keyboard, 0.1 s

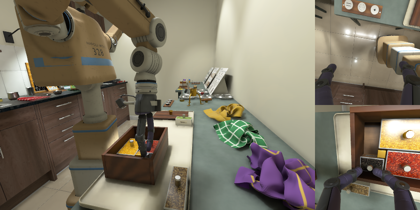R -42 209 355, -6 97 -22, 23 23 95, 21, tips 0 -19 147, 0 18 146. L -110 17 1183, 0 100 0, -4 0 -100, 126, tips 0 75 146, 0 -74 147. Base. Camera 295, -1 24 97, 100 5 0

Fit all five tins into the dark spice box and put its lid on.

R> d11 r9 s12 i1 l1 z4 thumb 0 1 -1
